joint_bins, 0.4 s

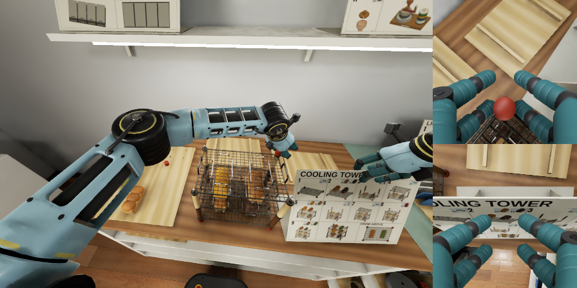R joints 126 92 -111 116 -90 91 -71, 424 -411 1162, 24 2 -97, 9 -100 0, 26, tips 18 -21 131, 19 21 131, -19 21 131, -19 -22 131. L joints 95 -6 -96 66 -99 54 -63, 543 -202 1125, 37 -44 -82, -77 -64 0, 17, tips 18 17 131, 19 -17 131, -19 -17 131, -19 17 131. Torso joints 813. Base. Head 6 44. Camera 136 6 1517, 71 8 -70, 10 -99 0

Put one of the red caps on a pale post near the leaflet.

128 128 128 128 128 128 128 60 128 128 128 128 128 128 128 128 128 128 128 128 128 128 128 127 129 128 127 69 128 135 128 128 121 128 128 121 128 128 137 129 128 128 128 128 128 128
